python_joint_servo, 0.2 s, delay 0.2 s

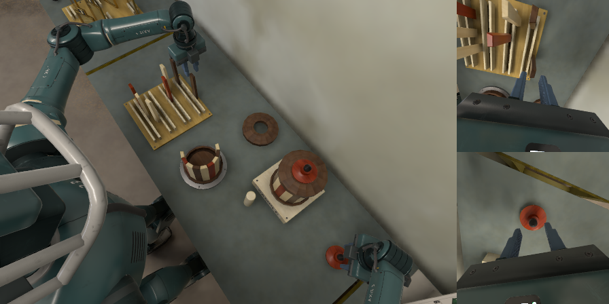R joints 95 46 -124 65 -72 65 -109, 548 -392 74, 0 0 -100, -84 -54 0, 47. L joints 77 58 -74 82 -97 94 114, 510 382 169, 0 -1 -100, 100 1 0, 26. Torso joints 340. Base. Camera 256 -169 871, 24 30 -93, 81 -58 2
right.servo_j([1.665, 0.802, -2.159, 1.130, -1.262, 1.138, -1.906])
right.gripper.move(0.047)
left.servo_j([1.347, 1.018, -1.289, 1.440, -1.690, 1.639, 1.981])
left.gripper.move(0.026)
torso.move(0.340)
base.move(0.000, 0.000, 0.000)

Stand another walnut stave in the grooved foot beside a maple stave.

left.servo_j([1.339, 1.017, -1.292, 1.438, -1.695, 1.628, 1.980])
